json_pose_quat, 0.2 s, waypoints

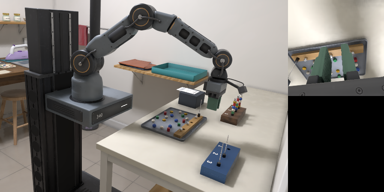R 586 169 152, 0 0 -100, 1 -100 0, 20. Base. Camera 829 -760 477, -50 81 -32, 84 54 8
{"arm": {"position": [0.586, 0.169, 0.152], "rotation": [0.002, 1.000, 0.003, -0.001], "gripper": 0.020}, "base": [0.000, 0.000, 0.000]}

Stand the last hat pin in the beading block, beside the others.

{"arm": {"position": [0.556, 0.215, 0.151], "rotation": [-0.001, 1.000, 0.000, -0.004]}}
